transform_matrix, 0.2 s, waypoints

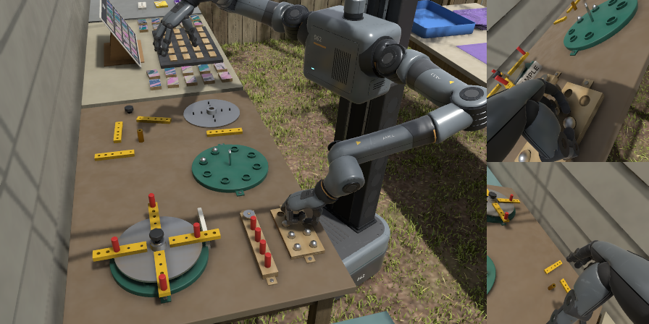R 548 -264 339, 0 0 -100, 100 0 0, 96, tips 17 -13 122, 29 106 123, 6 107 125, -18 107 121. L 524 320 13, -1 0 -100, -64 77 1, 12, tips 17 -27 108, 26 -66 109, 6 -44 75, -13 -40 67. Base. Camera 1182 962 871, -48 -66 -58, -81 59 0
right matrix: 0.001 1.000 0.000 0.548 1.000 -0.001 0.000 -0.264 0.000 0.000 -1.000 0.339; gripper: 0.096; thumb: 0.017 -0.013 0.122; index: 0.029 0.106 0.123; middle: 0.006 0.107 0.125; ring: -0.018 0.107 0.121
left matrix: -0.768 -0.641 -0.006 0.524 -0.641 0.768 0.004 0.320 0.002 0.006 -1.000 0.013; gripper: 0.012; thumb: 0.017 -0.027 0.108; index: 0.026 -0.066 0.109; middle: 0.006 -0.044 0.075; ring: -0.013 -0.040 0.067
base: 0.000 0.000 0.000

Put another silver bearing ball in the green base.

right matrix: 0.001 1.000 0.000 0.549 1.000 -0.001 0.000 -0.264 0.000 0.000 -1.000 0.339
left matrix: -0.767 -0.641 -0.006 0.524 -0.641 0.767 0.004 0.320 0.002 0.007 -1.000 0.013; gripper: 0.011; thumb: 0.017 -0.028 0.108; index: 0.026 -0.065 0.109; ring: -0.013 -0.040 0.066
